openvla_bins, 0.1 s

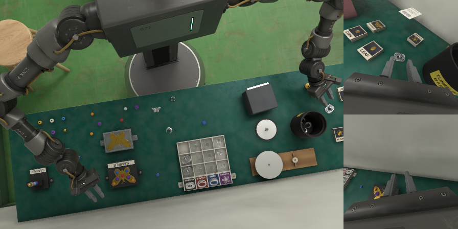R -299 332 1181, 40 76 51, -87 50 -5, 22. L 700 -64 1311, 59 62 51, -69 72 -8, 33. Base. Camera 1354, 0 -11 -99

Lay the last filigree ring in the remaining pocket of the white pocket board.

128 128 128 128 128 128 52 135 135 134 128 128 127 76 128 128 128
